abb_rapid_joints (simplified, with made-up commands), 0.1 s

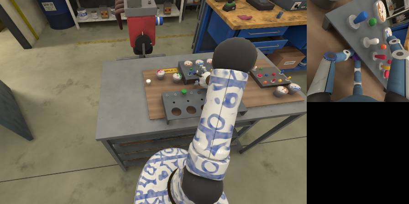R joints 21 39 -13 109 117 29 -72, 622 -244 905, 74 -5 -67, 27 -89 36, 67, tips 0 -19 146, 71 41 146, -21 11 148. Torso joints 525. Base. Camera 13 140 1541, 60 -9 -80, -14 -99 0
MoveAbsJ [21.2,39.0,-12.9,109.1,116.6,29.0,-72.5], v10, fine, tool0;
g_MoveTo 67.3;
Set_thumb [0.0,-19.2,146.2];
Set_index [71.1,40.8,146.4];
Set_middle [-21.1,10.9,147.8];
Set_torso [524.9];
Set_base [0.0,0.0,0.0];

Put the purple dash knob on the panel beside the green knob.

MoveAbsJ [23.9,36.6,-11.2,108.2,98.4,26.8,-59.2], v150, fine, tool0;
g_MoveTo 52.2;
Set_thumb [0.0,-15.1,144.6];
Set_index [70.8,40.4,146.9];
Set_middle [-16.5,5.8,145.9];
Set_torso [525.8];
Set_base [-0.1,0.0,0.0];
